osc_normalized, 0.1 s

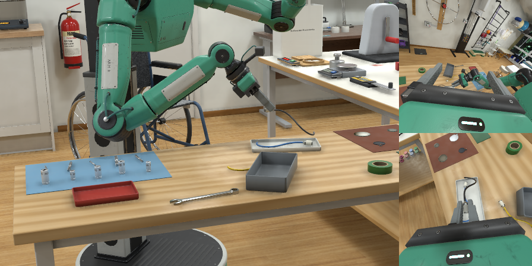R 533 -223 127, 61 26 -75, 38 -93 -1, 13. L 572 21 514, -1 -98 -20, -97 -5 25, 110. Camera 1033 -1977 540, -37 89 -26, 93 37 -4

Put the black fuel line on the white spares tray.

[-0.024, 0.014, -0.082, 0.002, -0.001, -0.018, 1.00, 0.000, 0.000, 0.000, 0.000, 0.000, 0.000, -1.00]
